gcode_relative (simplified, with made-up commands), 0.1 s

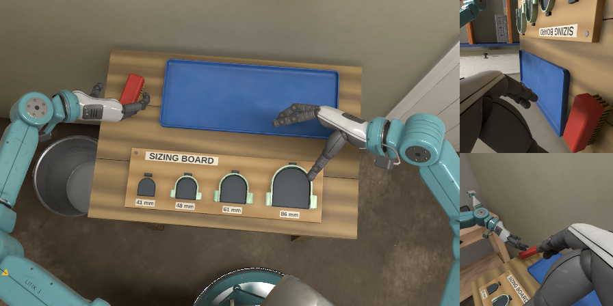R 449 -6 262, -46 68 -57, 81 58 5, 96, tips 15 -12 123, 21 106 124, 4 106 125. L 579 372 98, 69 -16 -71, 23 97 0, 92, tips 15 7 124, 21 -101 126, 4 -101 125. Base. Camera 213 87 1221, 22 3 -98, 9 -100 -1

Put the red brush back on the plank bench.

T2 G91 G1 X-3.0 Y0.7 Z6.0 A0.0 B0.0 C0.0 S96.0
T2 M100 (index) 0.0 -1.2 -0.2
